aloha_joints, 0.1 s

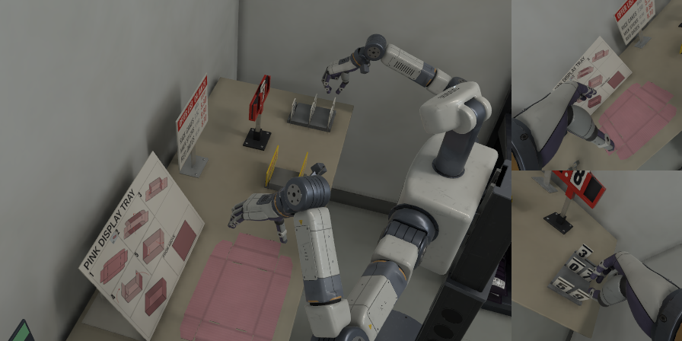R joints 31 74 -14 98 81 -71 -4, 539 -459 987, 3 1 -100, 96 28 4, 16, tips 15 31 124, 23 63 126, 6 62 125, -10 40 66, -22 39 59. L joints -3 92 53 123 98 -100 35, 368 385 1185, 0 0 -100, -100 0 0, 96, tips 15 12 123, 21 -106 124, 4 -106 125, -13 -107 122, -28 -104 102. Torso joints 646. Base. Camera -9 1149 2219, 33 -63 -70, -86 -50 4
[-0.052, 1.600, 0.919, 2.148, 1.713, -1.742, 0.610, 1.00, 0.015, 0.012, 0.123, 0.021, -0.106, 0.124, 0.004, -0.106, 0.125, -0.013, -0.107, 0.122, -0.028, -0.104, 0.102, 0.543, 1.299, -0.242, 1.718, 1.417, -1.231, -0.063, 0.17, 0.015, 0.031, 0.124, 0.023, 0.063, 0.126, 0.006, 0.062, 0.125, -0.010, 0.040, 0.066, -0.022, 0.039, 0.059, 0.646, 0.000, 0.000, 0.000]

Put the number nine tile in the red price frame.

[-0.053, 1.601, 0.917, 2.147, 1.712, -1.740, 0.609, 1.00, 0.015, 0.012, 0.123, 0.021, -0.106, 0.124, 0.004, -0.106, 0.125, -0.013, -0.107, 0.122, -0.028, -0.104, 0.102, 0.410, 1.344, -0.214, 1.707, 1.454, -1.120, -0.103, 0.17, 0.015, 0.031, 0.124, 0.023, 0.064, 0.126, 0.006, 0.062, 0.125, -0.010, 0.040, 0.065, -0.021, 0.039, 0.059, 0.646, 0.000, 0.000, 0.000]
